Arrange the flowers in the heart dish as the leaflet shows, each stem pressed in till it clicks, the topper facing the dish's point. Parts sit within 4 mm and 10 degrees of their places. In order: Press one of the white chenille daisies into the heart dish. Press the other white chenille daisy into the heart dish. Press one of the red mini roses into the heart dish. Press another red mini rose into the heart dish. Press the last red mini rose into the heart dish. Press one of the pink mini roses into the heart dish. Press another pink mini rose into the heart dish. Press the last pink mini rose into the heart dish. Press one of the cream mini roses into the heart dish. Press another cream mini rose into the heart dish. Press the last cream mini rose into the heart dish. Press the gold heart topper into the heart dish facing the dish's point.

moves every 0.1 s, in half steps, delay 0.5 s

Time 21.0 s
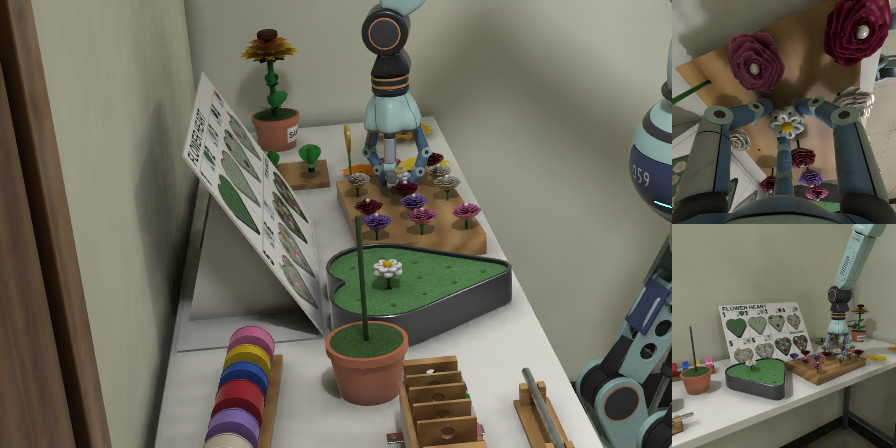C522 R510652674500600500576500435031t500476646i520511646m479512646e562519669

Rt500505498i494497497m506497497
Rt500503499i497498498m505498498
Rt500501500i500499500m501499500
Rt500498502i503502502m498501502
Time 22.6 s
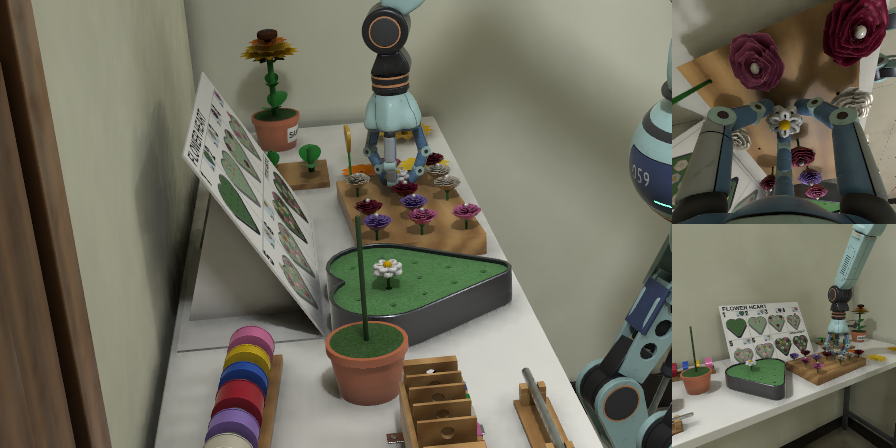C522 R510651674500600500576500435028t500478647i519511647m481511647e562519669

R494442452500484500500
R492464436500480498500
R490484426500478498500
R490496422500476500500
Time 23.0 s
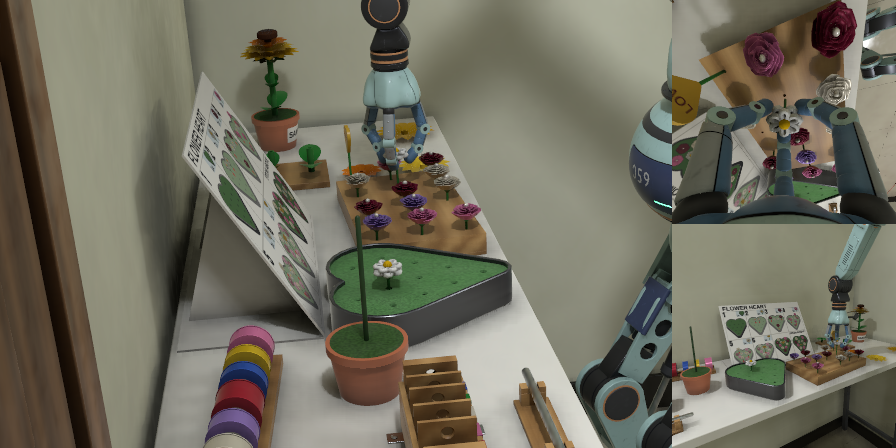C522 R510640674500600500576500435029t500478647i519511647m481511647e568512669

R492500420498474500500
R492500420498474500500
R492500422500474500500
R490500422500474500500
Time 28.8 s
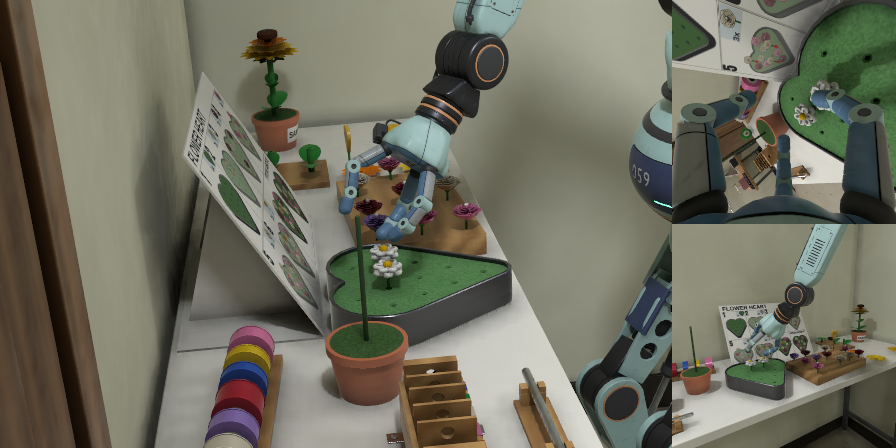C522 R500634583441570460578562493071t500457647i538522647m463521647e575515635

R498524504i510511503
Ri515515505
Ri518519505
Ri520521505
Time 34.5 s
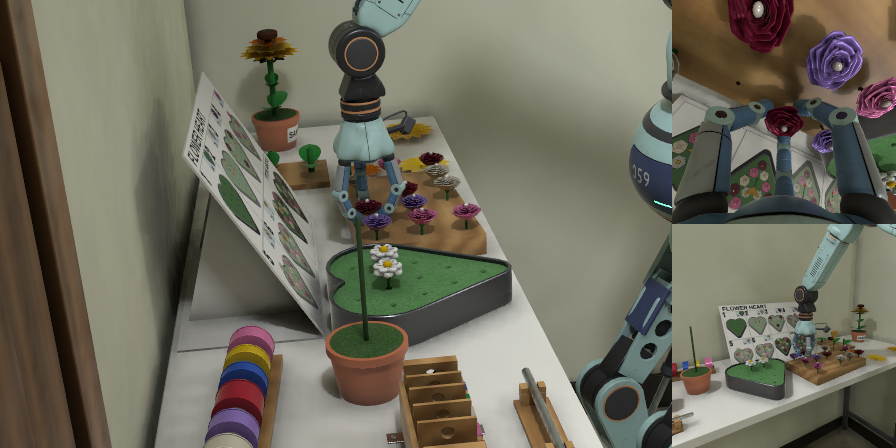C522 R497652640500600500516500401025t500479646i517510646m482510645e558527653

R500432496502498498500i502501501m498501501
R500418488500496498500i503502502m497502502
R502426462500492500500t500498501i504502501m496502501
R504444432500486500500i503502501m497502501
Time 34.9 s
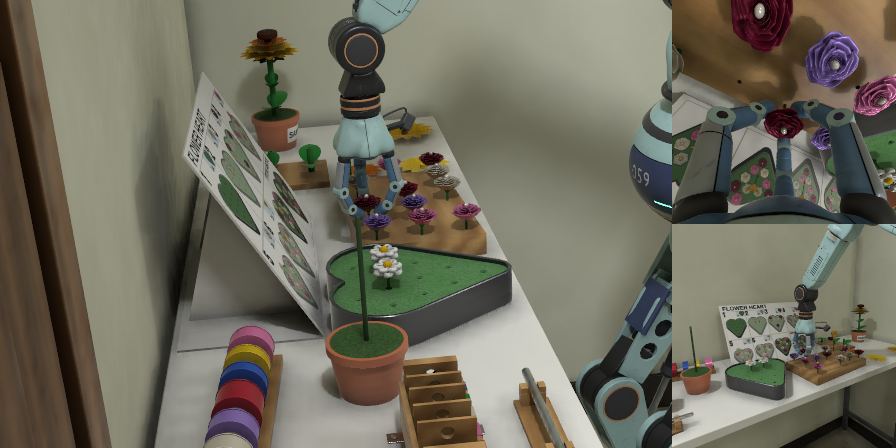C522 R497650640500600500516500401018t500481645i514508644m485508644e559525653

R506468410500482498500t500498501i503501501
R506488402500482498500i502501501m498501501
R506498400500480500500
R506500398500480500500
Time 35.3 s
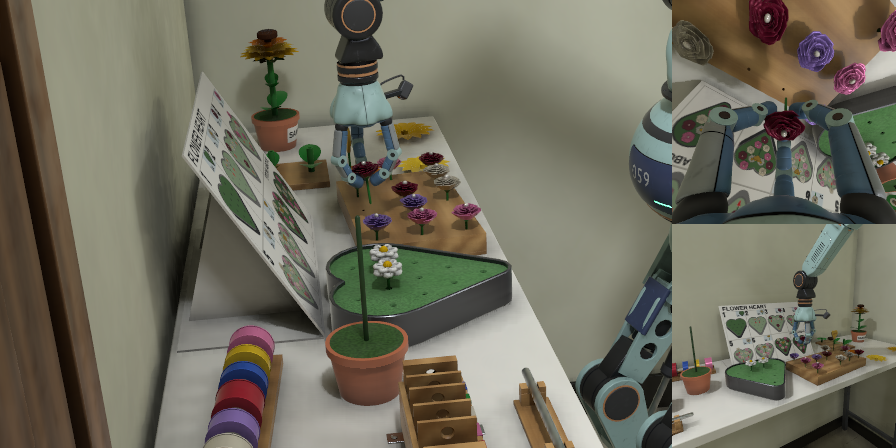C522 R497635639500600500517500402017t500482645i513508644m486508644e565518653

R506500398500480500500t500499500
R504500396498480500500
R506502396498480500500
R508502400498482500500
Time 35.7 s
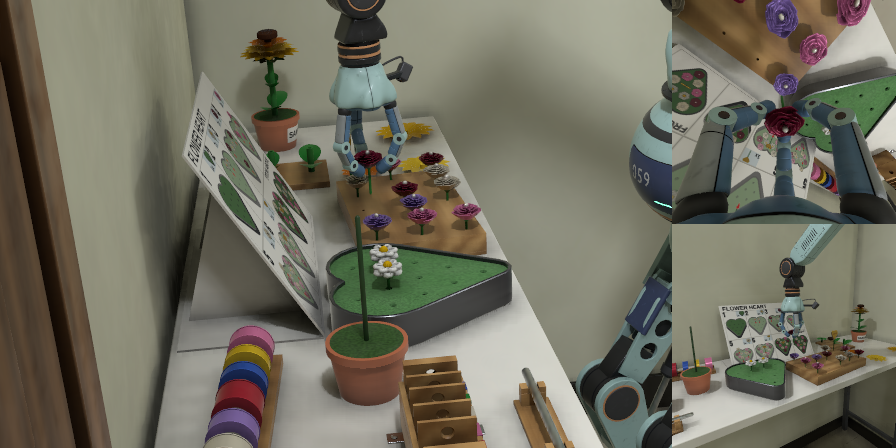C522 R499627621500600500529500404023t500480646i517510646m484510645e568517646

R506502400498484500500
R506504398498486500500
R506516406
R504528422
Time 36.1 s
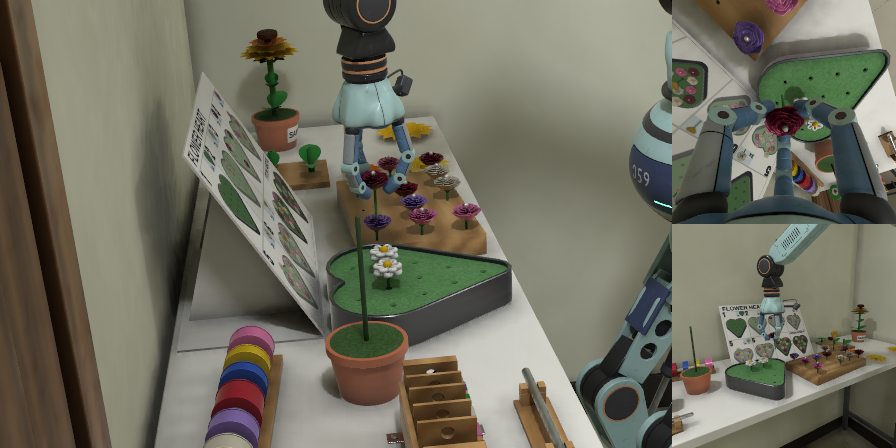C522 R500627602500600501542501409024t500480646i517510646m483510646e567523636

R502532452500498502500
R500532480
R500524494498500500500
R500514500
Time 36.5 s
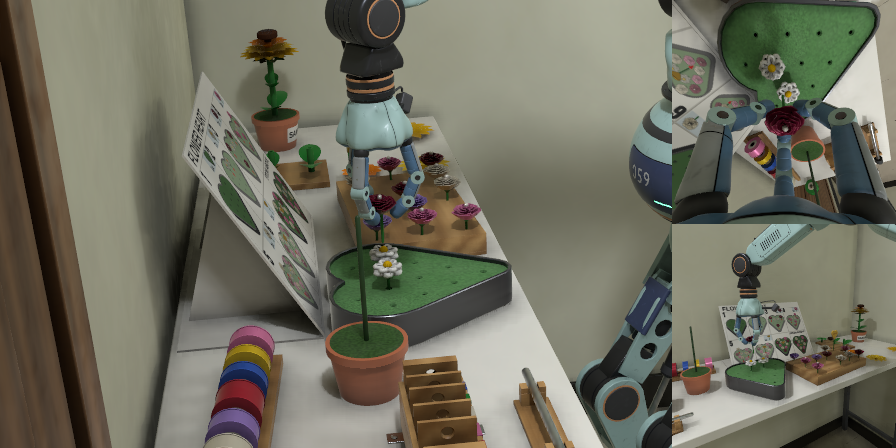C522 R502628576500600500554500416024t500479646i517510646m483510646e567532624

hold
R500502500
hold
hold
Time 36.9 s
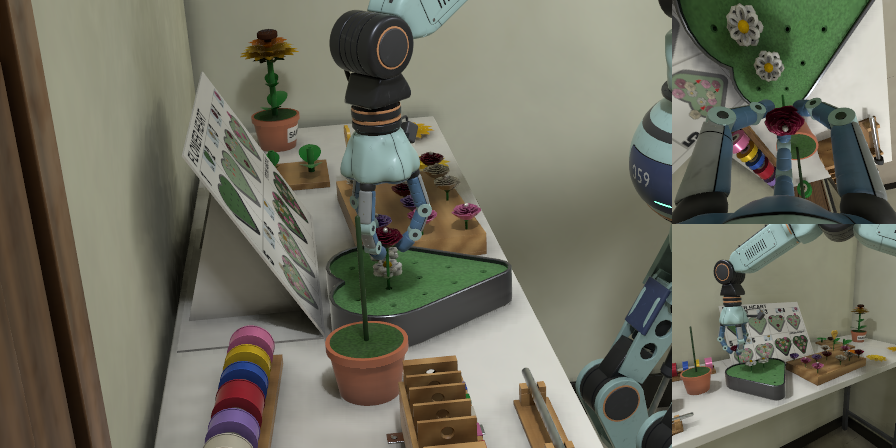C522 R503634565500600501556501417024t500479646i517510646m483510646e566541617

R502504494
R504510490
R504518492
R502522496
R500526500
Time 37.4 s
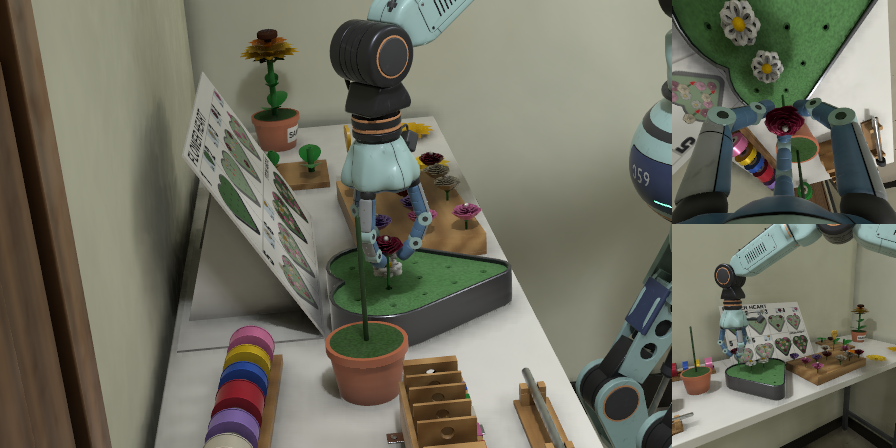C522 R503636565500600500555500417024t500479646i517510646m483510646e565542617

R500528502
R500526504
R500520508
R500512506
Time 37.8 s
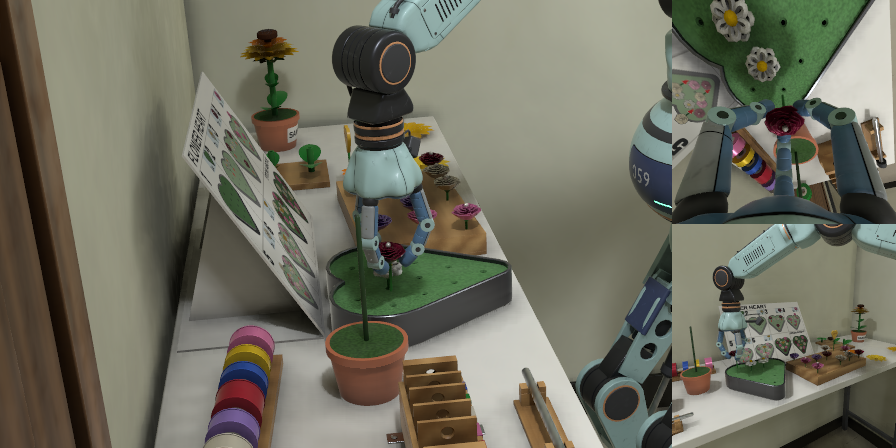C522 R503638563500600500555500417025t500479646i517510646m483510646e565544616

hold
hold
hold
R500494500t500498501i503502501m497502501
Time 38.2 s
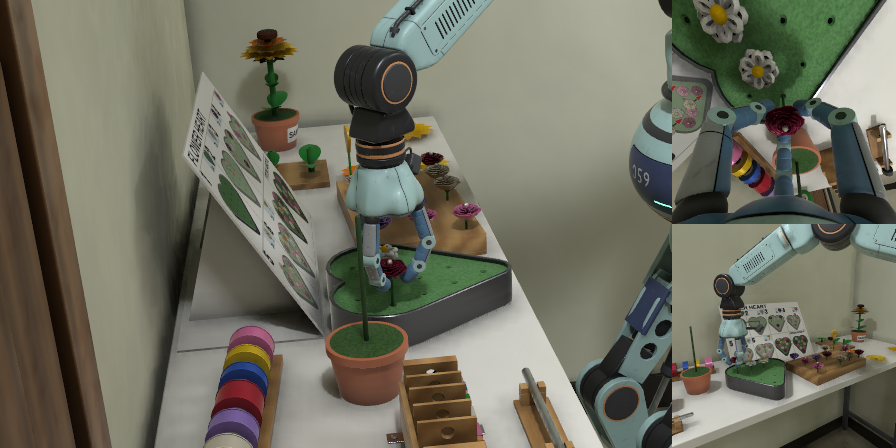C522 R503644564500600500555500417025t500479646i517510646m483510646e564547616

R500488500500500502500t500489501i510506501m490506501
R500480502494500508500t500481501i517510501m483510501
R502474502486500514500t500480500i518510500m482510500
R500470506480502520500
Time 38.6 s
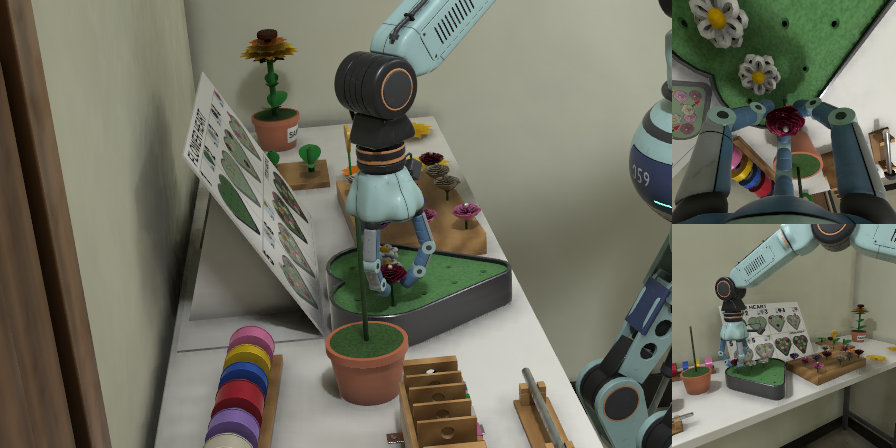C522 R503645564500600500555500417025t500479646i517510646m483510646e564547616

R498472508478502524500
R494478508476502528500
R488484506476504528500
R486488508476504528500
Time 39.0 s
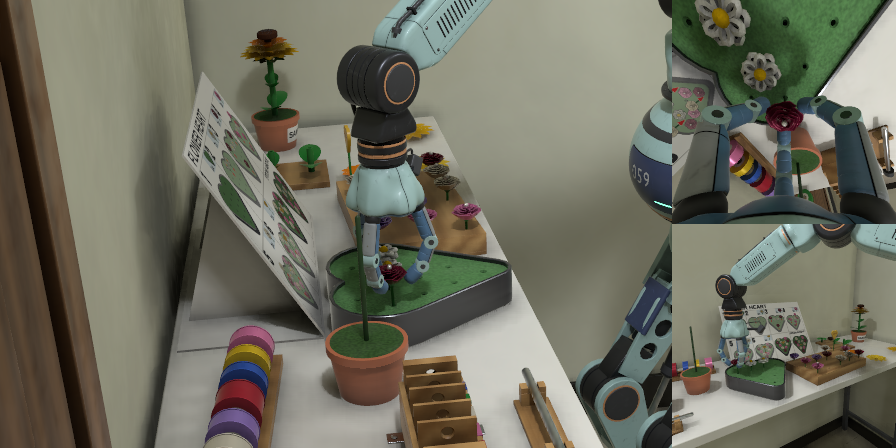C522 R503643564497600498555500417043t500470647i525515647m475514647e565543617

R486492508476504528500
R488492508476504530500
R490494508476504530500
R490496508478504530500
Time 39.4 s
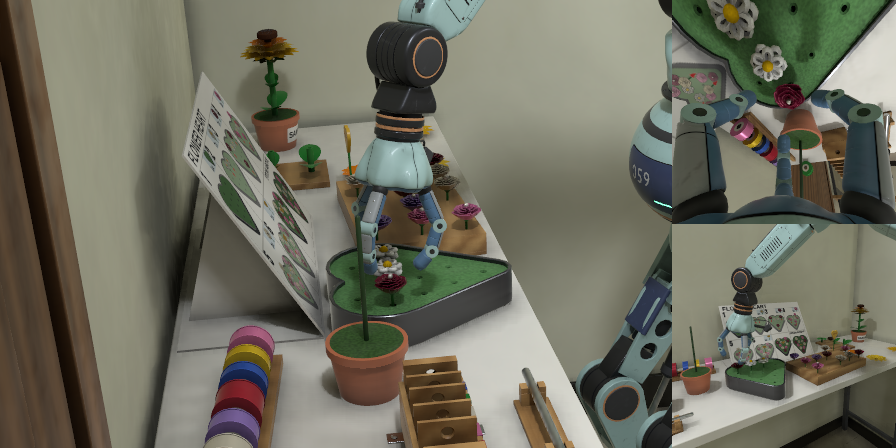C522 R502637565480596482555496417071t500456647i537521647m462521647e570528623

R488500508478504530500
R492506508478504528500
R496512506480504526500
R500520504488502516500
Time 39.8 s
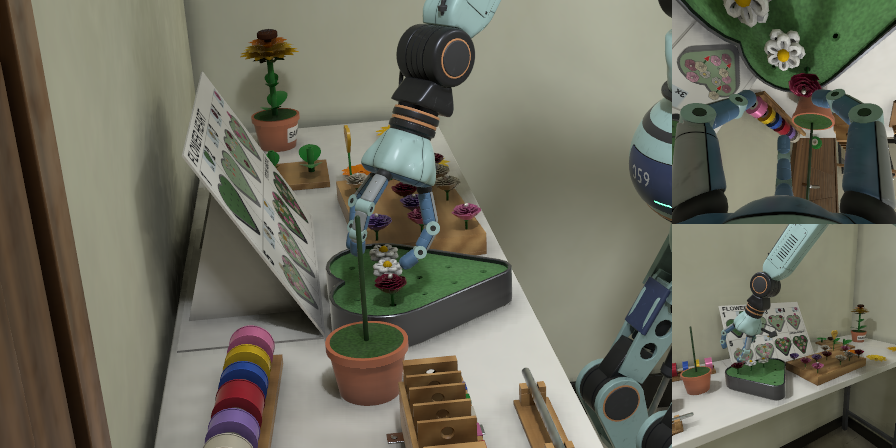C522 R498635566460585466554492416071t500456647i538522647m462522647e573521628

R504530500
R506532496500500502500i505501501
R506530494i511502502
R502526494i516504504
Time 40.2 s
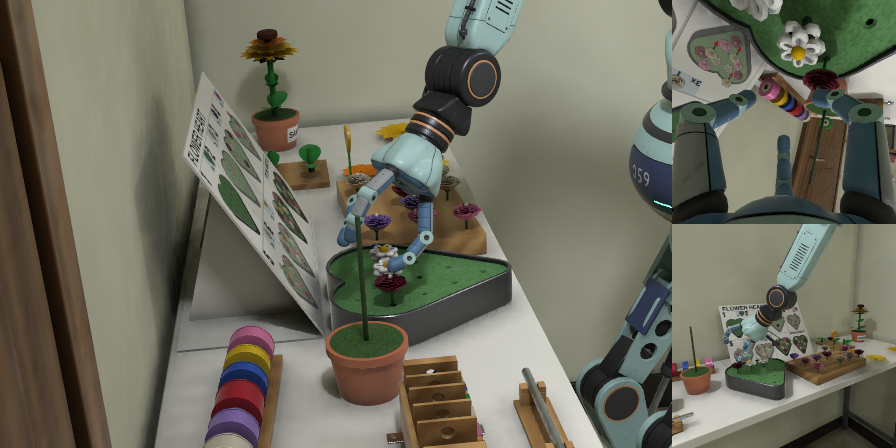C522 R496634567442568454554489416071t500456647i538522647m462522647e573521629

Ri521506505
R496516496i525508506
Ri529509506
R496512496i532510506
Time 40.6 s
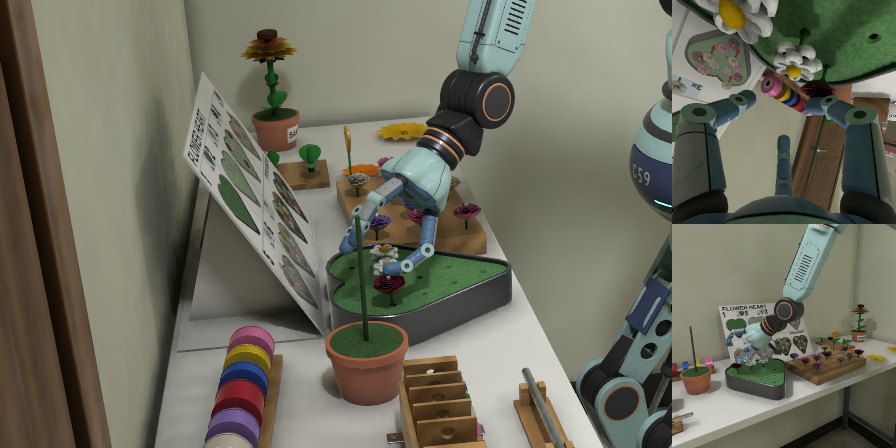C522 R497637568437561451554488417064t500456647i526520643m462522647e571525627

R496494494i535511505
R496472498502502500500i537512504
R502456520506502494500i536511501
R510448548512504488500i528510499
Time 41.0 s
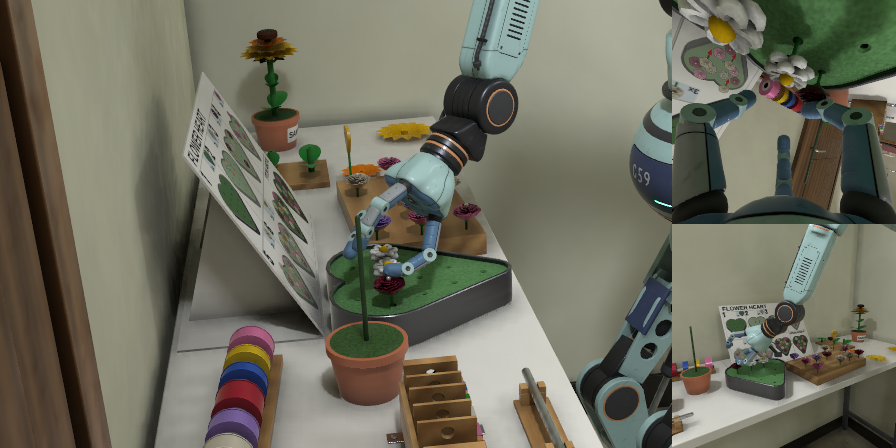C522 R498639568437561451554488417061t500456647i521519642m462522647e570525626

R512458574516508482500i500499499
R516482592518510478500i482494500
R514494600518512476500i478493500
R514498602518512474500i484495499
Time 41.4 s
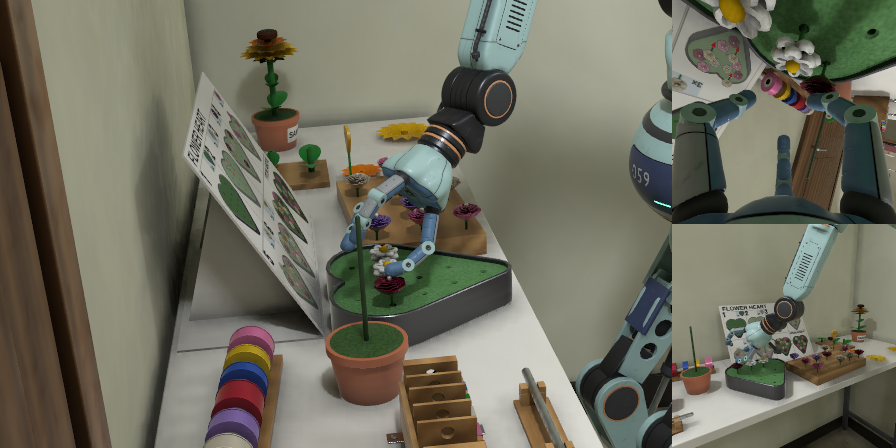C522 R497635568437561451553488416071t500456647i537521647m462522647e572522628

R514498602518512472500
R514498604518512472500
R514498606518512470500
R514498604516514468500
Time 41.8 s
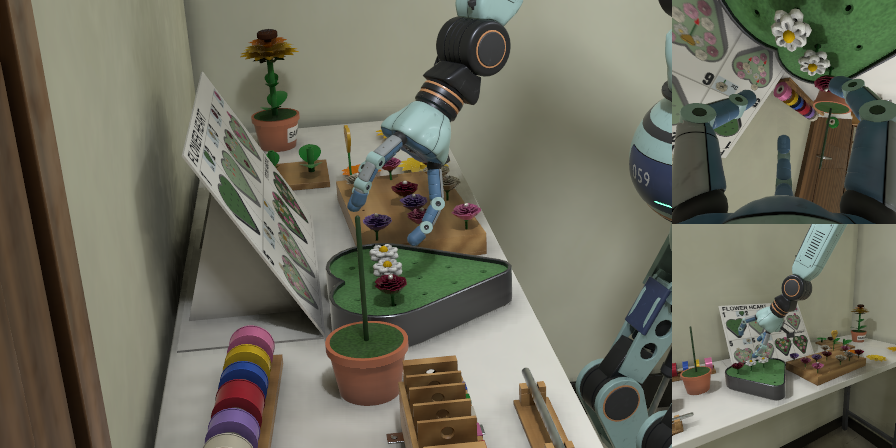C522 R500627583443573461548491413083t500456647i554527647m462522647e578512637

R514498604514516468500
R512498602514516468500
R514500604512518468500
R514502602510518470500
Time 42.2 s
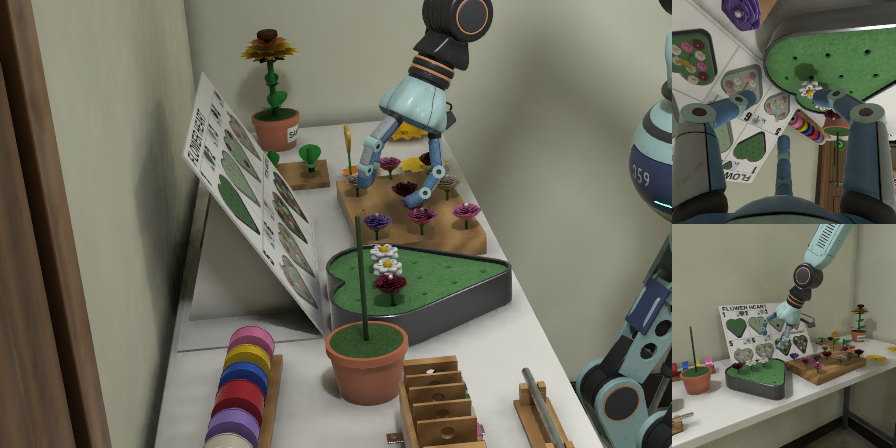C522 R504627605455586476538494408072t500456647i539522646m462522647e581506646

R514506602510518472500
R514516598508518474500
R512536582506516480500
R508552560504512486500
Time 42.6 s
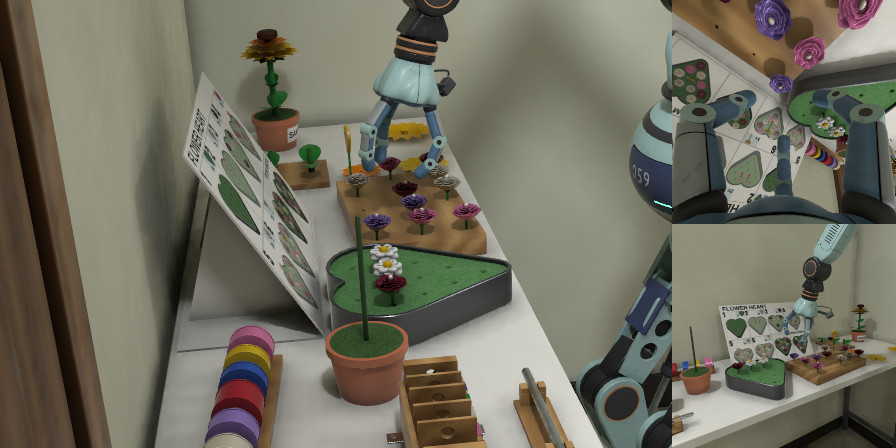C522 R507627628474596489527497404072t500456647i538522646m462522647e581504653

R504550532504506492500
R500538510
R500522500
R502512500
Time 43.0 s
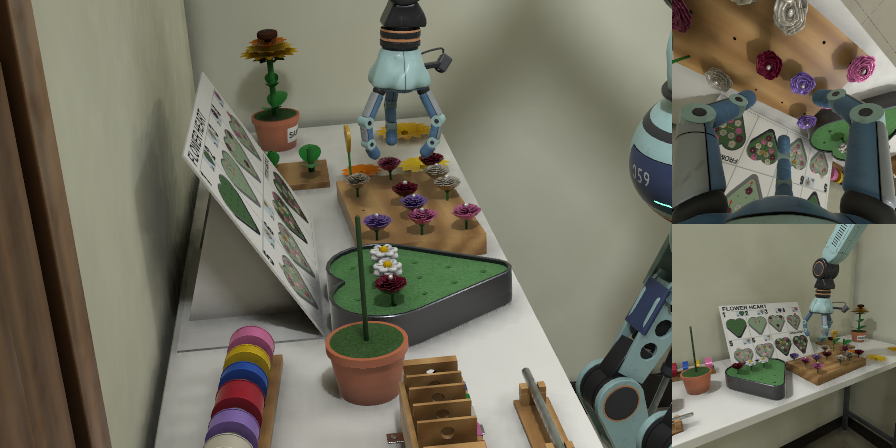C522 R511629650493600497513498401072t500456647i538522646m462522647e577506660

R500506500
R500502500
hold
hold
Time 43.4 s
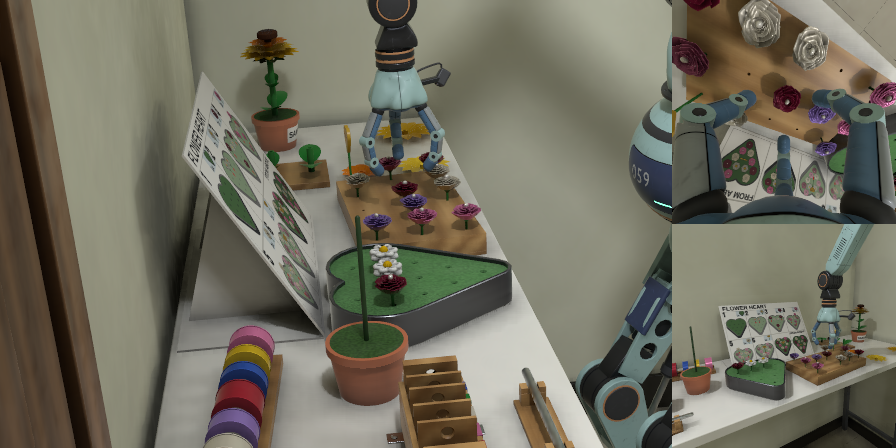C522 R512639659500600500507500400072t500456647i538522646m462522647e570511662

R500526498t500506500i495497500m505497500
R500552498t500512500i490494500m511494500
R500550498t500512500i490494500
R500532500t500512500i490494500m511494500
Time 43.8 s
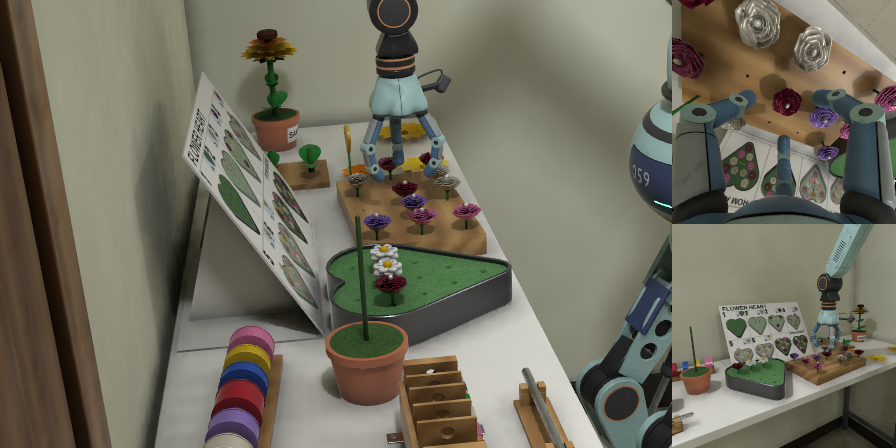C522 R512641659500600500507500400072t500456647i538522646m462522647e569512662

R502518500t500512500i490494500m511494500
R502508500t500501500i498499500m501499500
R500502500t500505498i494497498m506497498
Rt500503500i496498500m504498500
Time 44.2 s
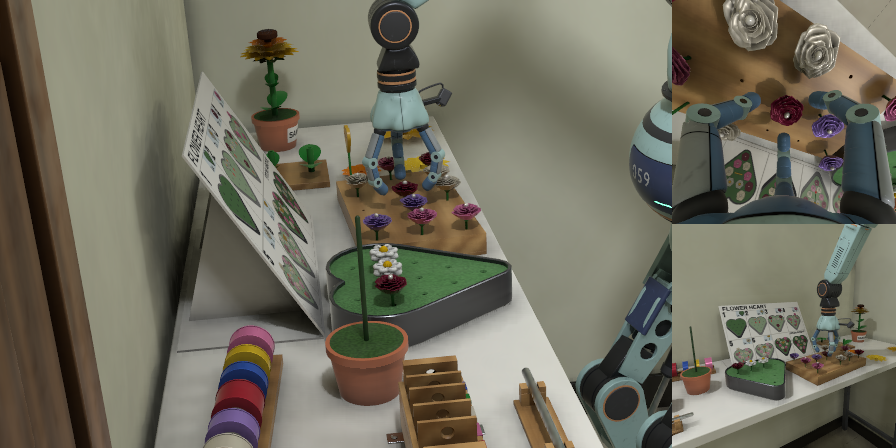C522 R512648658500600500507500400058t500464647i533519647m468518647e566515661

Ri496498500m504498500
hold
R500498500t500502499i498499499m503498499
R500490500t500501500i501500500m500499500
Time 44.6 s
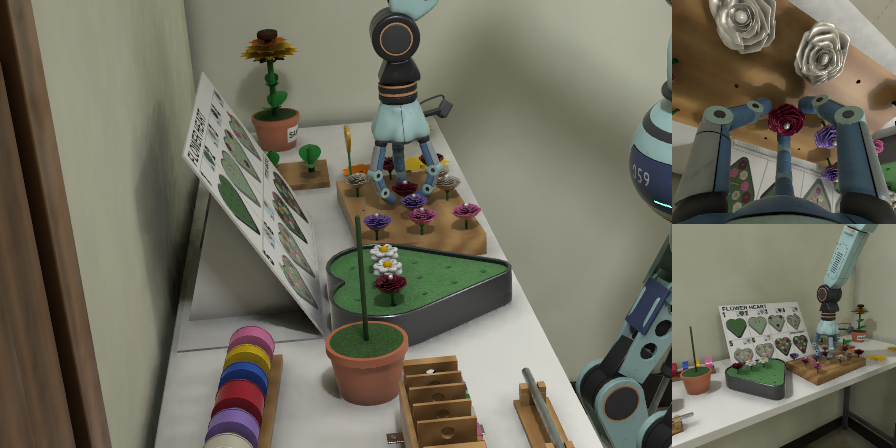C522 R512651658500600500507500400038t500474647i524514647m477513647e564518661

R500476500t500499500i499499500
R500460500t500499500i500500501m501500500
R500444498t500503498i495498498m505498498
R500426490500494500500t500508497i491495496m509495496
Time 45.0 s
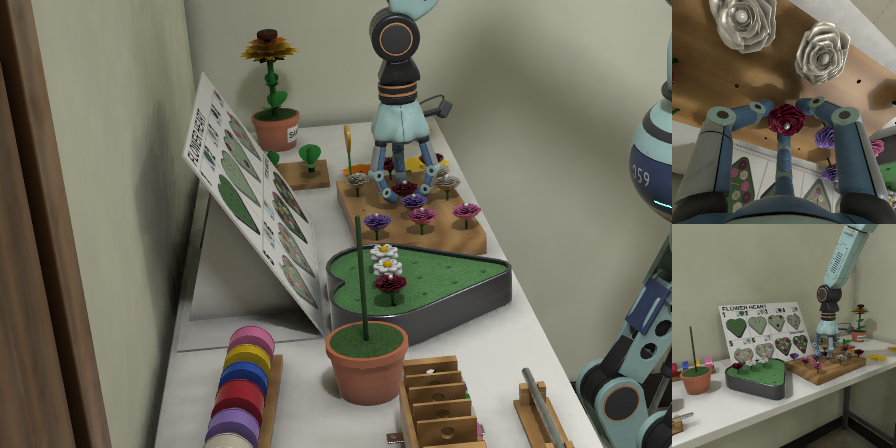C522 R512651658500600500507500400029t500478647i520512646m481511646e563518661

R496418478500486500500m509495496
R490432450500480498500
R482454420500474498500t500501500i499499500m501499500
R478478404500470500500t500498501i501501501m497502501
